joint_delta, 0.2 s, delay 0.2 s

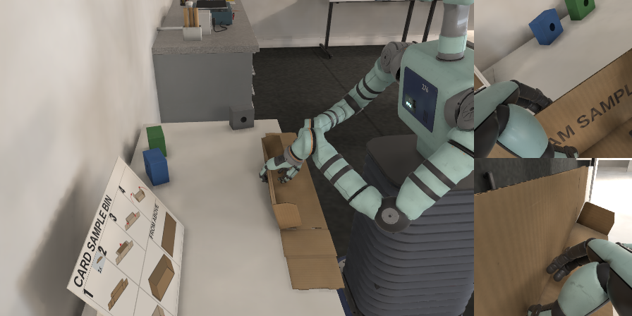R joints 16 40 -35 113 44 -42 -44, 463 -129 746, 72 -2 -70, 6 100 3, 42, tips 13 12 104, 18 67 105, 4 67 105. L joints 43 14 -36 100 47 -98 85, 506 -19 818, -8 -30 -95, -100 7 6, 43, tips 12 -12 104, 18 -68 105, 3 -67 106. Torso joints 212. Base. Camera 695 955 1511, -6 -84 -53, -100 7 -1

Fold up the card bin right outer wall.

R504493492486496490500506t500500500i509512500m500500500 L437500406565238556555498t500501500i500503500m500500499 B500500500
